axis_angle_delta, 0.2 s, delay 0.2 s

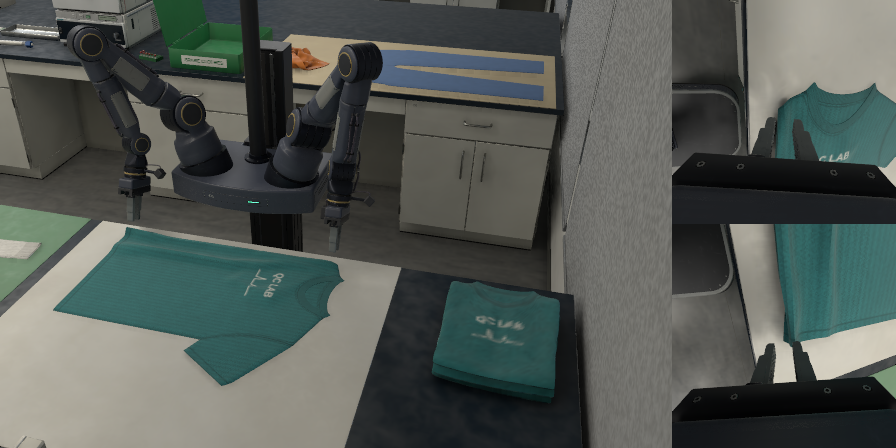R 263 -300 56, 35 0 -94, 94 1 35, 22. L 266 333 60, 36 0 -93, 93 0 36, 22. Base. Camera 1796 743 1128, -82 -22 -53, -26 97 0

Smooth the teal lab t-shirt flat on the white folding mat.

right position: 1.2 0.0 3.9; rotation: 0.00 1.00 0.00 7.8; gripper: 3.2
left position: 1.2 0.1 3.9; rotation: 0.00 1.00 0.00 7.7; gripper: 3.1
base: 0.0 0.0 0.0
